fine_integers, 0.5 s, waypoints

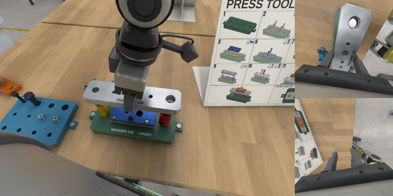R 280 -300 217, 1 0 -100, -91 -42 -1, 41. L 284 126 138, -2 16 -99, -98 -19 -1, 58. Base. Head 20 54. Camera 109 25 405, 55 20 -81, 34 -94 0
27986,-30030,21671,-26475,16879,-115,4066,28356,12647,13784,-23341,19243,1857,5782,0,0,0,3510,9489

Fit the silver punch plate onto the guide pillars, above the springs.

27962,-30044,21675,-26472,16877,-118,4066,28318,12586,12835,-23320,19244,1872,4753,0,0,0,3507,9488
